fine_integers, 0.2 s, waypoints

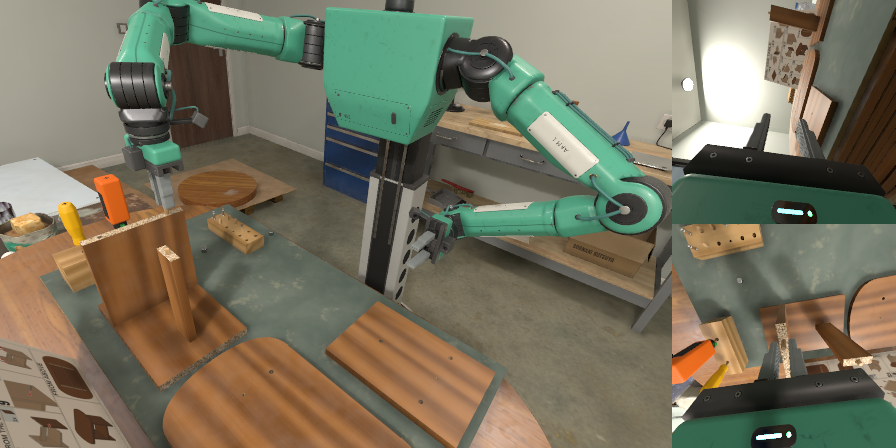R 669 -129 436, -1 0 -100, 8 100 0, 14. L 329 266 304, 100 -9 0, 0 -1 -100, 40. Base. Camera 970 472 772, -71 -47 -53, -59 81 6
66878,-12925,43586,-1175,-31265,3,1424,32940,26641,30423,-11711,12732,-12849,3989,0,0,0

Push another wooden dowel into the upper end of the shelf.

66796,-12926,45240,-1182,-31316,-3,1424,32951,26669,30406,-11709,12733,-12846,3989,-2,9,0
